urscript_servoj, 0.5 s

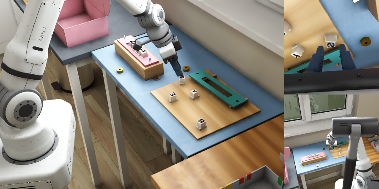R joints -35 28 113 -28 25 59, 534 276 67, 34 0 -94, 0 100 0, 30. Torso joints 434. Camera 398 -949 877, 0 81 -59, 99 -7 -9
servoj([-0.6070, 0.4881, 1.9716, -0.4881, 0.4354, 1.0268])
rq_move(185)
set_torso([0.434])

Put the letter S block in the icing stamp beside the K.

servoj([-0.6068, 0.5104, 1.9648, -0.5221, 0.4295, 1.0859])
